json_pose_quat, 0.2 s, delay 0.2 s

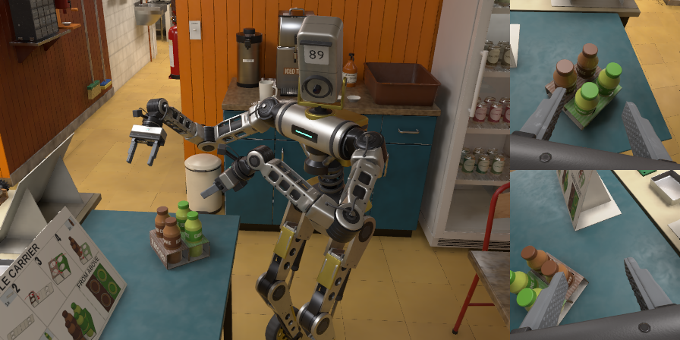R 542 -332 1071, 63 43 -64, 57 -82 0, 65. L 460 -39 1058, 32 -70 -64, -91 -42 0, 65. Base. Camera 1194 1021 1744, -58 -68 -44, -76 65 1
{"right": {"position": [0.542, -0.332, 1.071], "rotation": [0.126, -0.865, -0.268, -0.404], "gripper": 0.065}, "left": {"position": [0.460, -0.039, 1.058], "rotation": [0.229, 0.764, -0.488, 0.354], "gripper": 0.065}, "base": [0.000, 0.000, 0.000]}

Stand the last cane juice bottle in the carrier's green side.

{"done": true}
